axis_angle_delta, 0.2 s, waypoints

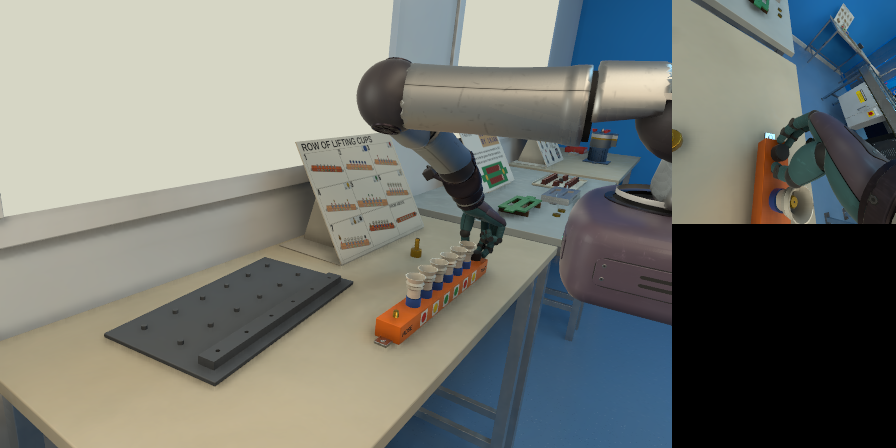R 381 -382 52, 0 1 -100, -43 -90 -1, 30, tips 15 24 124, 24 69 125, 6 69 125, -10 40 65, -21 39 59. Base. Camera 96 671 418, 51 -81 -29, -84 -55 6

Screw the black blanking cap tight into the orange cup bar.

position: -0.2 -0.1 0.2; rotation: -0.76 -0.01 -0.65 1.0; gripper: 2.1; thumb: 0.0 0.6 0.0; index: 0.0 -0.6 0.0; middle: 0.0 -0.1 0.0; ring: 0.0 0.0 0.1; little: 0.0 0.0 0.1
base: 0.0 -0.1 0.0
